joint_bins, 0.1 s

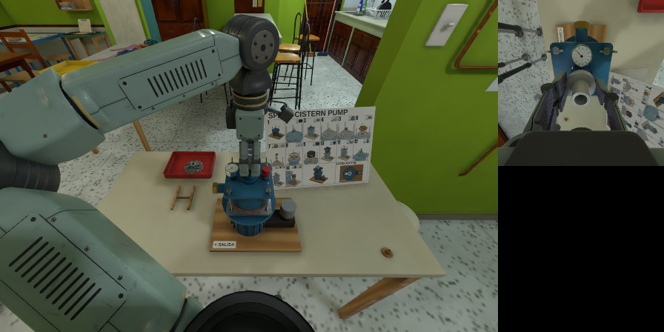R joints -67 116 64 116 55 100 32, 589 -1 283, 0 0 -100, 100 0 0, 48. Torso joints 620. Base. Head 0 43. Camera 239 0 595, 73 0 -68, 0 -100 0

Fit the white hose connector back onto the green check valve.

128 128 129 129 129 127 128 77 128 128 128 128 128 128
